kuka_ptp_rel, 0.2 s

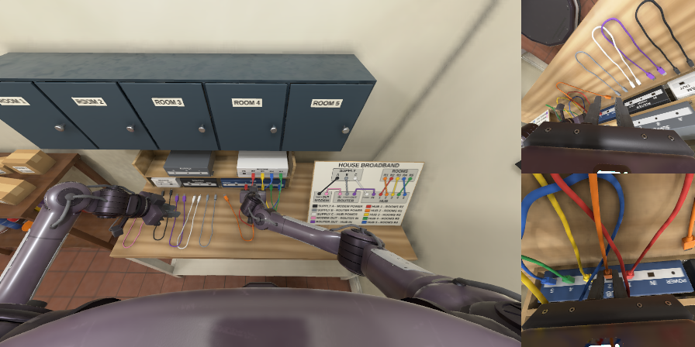R joints 33 7 -78 65 22 -54 61, 581 32 51, 74 -1 -68, 2 100 0, 14. L joints -13 48 16 113 -82 -22 49, 410 317 184, 32 -33 -89, 71 70 0, 25. Torso joints 785. Base. Head 0 52. Camera 130 2 769, 61 0 -79, 0 -100 0

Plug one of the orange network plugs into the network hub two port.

R: PTP_REL {A1 0.31, A2 -0.40, A3 1.05, A4 -1.20, A5 -1.41, A6 1.03, A7 -0.14}
R: GRIP(0.0)
